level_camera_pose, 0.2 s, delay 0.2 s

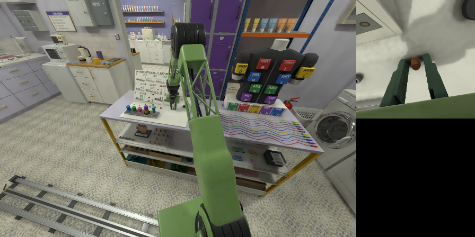R -43 636 888, 0 100 0, 98 0 -22, 28. Base. Head -16 40. Camera 1495, 0 64 77, 100 0 0
R489659472500600500598500478028 B500500500 E500500

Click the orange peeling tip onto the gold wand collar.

R489659472500600500598500478008
